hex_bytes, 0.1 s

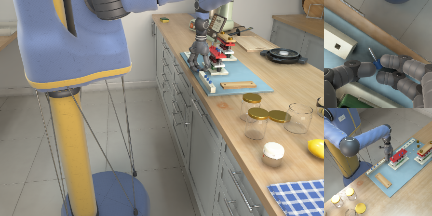R 211 578 1475, 1 100 0, -62 1 78, 2, tips 0 -15 158, 15 13 160, -15 8 159. Base. Camera 1518, 0 48 87, 100 0 0

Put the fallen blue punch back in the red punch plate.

8018007C8800800800FF2800800800800800800800800800800800800
